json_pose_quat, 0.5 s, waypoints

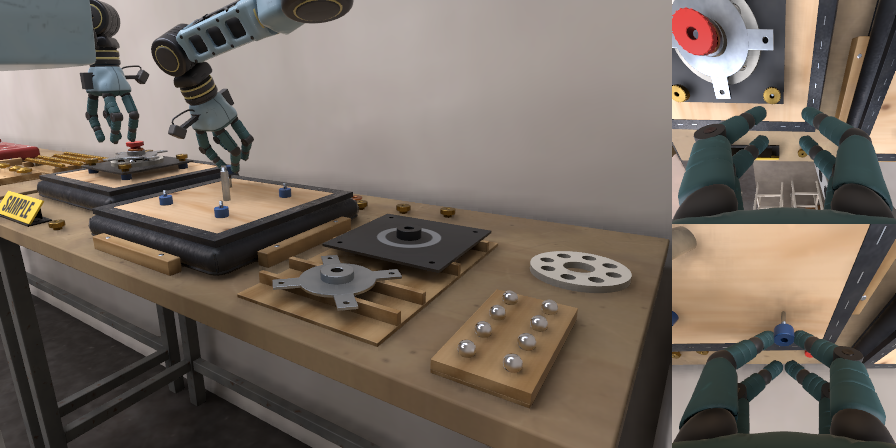R 441 49 101, 44 0 -90, 0 100 0, 16, tips 19 -16 131, 19 17 131, -19 8 129, -19 -9 129. L 346 294 148, 0 0 -100, 0 -100 0, 36, tips 18 26 131, 19 -26 131, -19 -26 131, -19 26 131. Base. Camera -182 -669 255, 76 58 -30, 60 -80 -3
{"right": {"position": [0.441, 0.049, 0.101], "rotation": [0.224, 0.000, 0.975, 0.000], "gripper": 0.016, "thumb": [0.019, -0.016, 0.131], "index": [0.019, 0.017, 0.131], "middle": [-0.019, 0.008, 0.129], "ring": [-0.019, -0.009, 0.129]}, "left": {"position": [0.346, 0.294, 0.148], "rotation": [0.001, -1.000, 0.000, 0.002], "gripper": 0.036, "thumb": [0.018, 0.026, 0.131], "index": [0.019, -0.026, 0.131], "middle": [-0.019, -0.026, 0.131], "ring": [-0.019, 0.026, 0.131]}, "base": [0.000, 0.000, 0.000]}

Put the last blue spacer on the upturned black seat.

{"right": {"position": [0.441, 0.048, 0.088], "rotation": [0.224, 0.001, 0.975, 0.001], "gripper": 0.001, "thumb": [0.019, -0.012, 0.130], "index": [0.019, 0.009, 0.129], "middle": [-0.019, 0.009, 0.129]}, "left": {"ring": [-0.019, 0.025, 0.131]}}
